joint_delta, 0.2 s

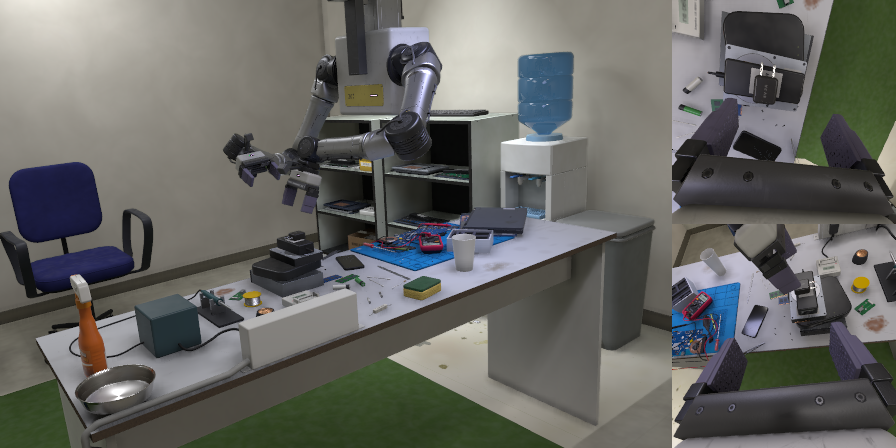R joints 18 17 -18 103 78 -88 122, 457 -79 1044, -7 85 -52, 100 6 -4, 94. L joints 53 37 -85 114 -145 77 82, 459 114 976, 38 -8 -92, 1 -100 10, 94. Torso joints 505. Base. Camera 1363 1595 1338, -56 -79 -24, -81 59 -7

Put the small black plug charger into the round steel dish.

R501500500501501499502500 L521504479500486520495500 T499
